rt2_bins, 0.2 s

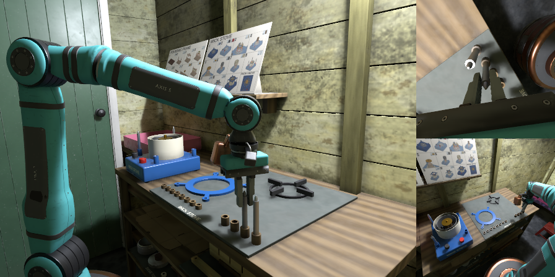R 463 -408 107, 0 0 -100, -94 34 0, 16. Camera 25 -885 391, 56 81 -18, 82 -58 -4

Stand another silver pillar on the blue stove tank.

0 128 128 128 128 128 128 235
